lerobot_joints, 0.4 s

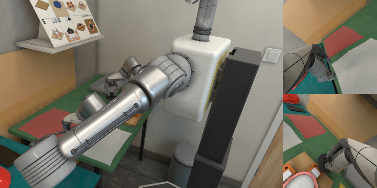R joints 34 47 -57 129 23 -76 55, 538 -119 113, 1 1 -100, 91 41 1, 13, tips 16 35 134, 26 65 136, 6 63 135, -11 46 60. L joints 25 67 -68 140 7 -81 94, 452 264 82, 0 -1 -100, -99 -16 0, 23, tips 14 -24 134, 16 -78 135, 7 -47 80, -11 -44 71. Torso joints 759. Base. Camera -118 771 696, 40 -79 -46, -86 -50 10
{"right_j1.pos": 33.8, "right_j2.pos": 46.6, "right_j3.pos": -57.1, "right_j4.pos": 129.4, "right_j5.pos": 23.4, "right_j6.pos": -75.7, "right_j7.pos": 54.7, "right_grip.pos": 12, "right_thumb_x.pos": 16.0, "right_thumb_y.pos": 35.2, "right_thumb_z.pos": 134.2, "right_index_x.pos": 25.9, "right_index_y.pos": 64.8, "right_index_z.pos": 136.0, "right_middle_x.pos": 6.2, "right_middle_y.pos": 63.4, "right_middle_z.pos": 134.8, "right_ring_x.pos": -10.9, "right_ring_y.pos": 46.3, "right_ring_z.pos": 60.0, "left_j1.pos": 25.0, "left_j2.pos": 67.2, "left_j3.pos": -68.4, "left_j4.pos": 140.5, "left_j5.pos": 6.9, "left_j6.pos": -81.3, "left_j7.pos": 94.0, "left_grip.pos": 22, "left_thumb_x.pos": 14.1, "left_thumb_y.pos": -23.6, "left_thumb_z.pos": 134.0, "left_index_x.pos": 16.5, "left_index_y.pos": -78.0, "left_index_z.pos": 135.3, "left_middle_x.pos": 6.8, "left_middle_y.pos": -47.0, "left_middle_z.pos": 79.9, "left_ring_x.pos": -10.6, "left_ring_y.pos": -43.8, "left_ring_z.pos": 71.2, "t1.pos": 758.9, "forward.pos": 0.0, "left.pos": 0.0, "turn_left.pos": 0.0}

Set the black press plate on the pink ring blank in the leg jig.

{"right_j1.pos": 26.9, "right_j2.pos": 49.1, "right_j3.pos": -59.0, "right_j4.pos": 140.2, "right_j5.pos": 16.9, "right_j6.pos": -80.6, "right_j7.pos": 57.6, "right_grip.pos": 0, "right_thumb_x.pos": 17.0, "right_thumb_y.pos": 56.2, "right_thumb_z.pos": 127.2, "right_index_x.pos": 23.1, "right_index_y.pos": 50.6, "right_index_z.pos": 131.0, "right_middle_x.pos": 6.2, "right_middle_y.pos": 56.5, "right_middle_z.pos": 132.6, "right_ring_x.pos": -10.9, "right_ring_y.pos": 46.3, "right_ring_z.pos": 59.9, "left_j1.pos": 25.0, "left_j2.pos": 67.2, "left_j3.pos": -68.4, "left_j4.pos": 140.4, "left_j5.pos": 6.9, "left_j6.pos": -81.3, "left_j7.pos": 93.9, "left_grip.pos": 22, "left_thumb_x.pos": 14.2, "left_thumb_y.pos": -23.7, "left_thumb_z.pos": 134.0, "left_index_x.pos": 16.4, "left_index_y.pos": -78.2, "left_index_z.pos": 135.6, "left_middle_x.pos": 6.6, "left_middle_y.pos": -47.3, "left_middle_z.pos": 79.8, "left_ring_x.pos": -10.5, "left_ring_y.pos": -43.7, "left_ring_z.pos": 71.2, "t1.pos": 758.8, "forward.pos": 0.1, "left.pos": -0.1, "turn_left.pos": 0.0}
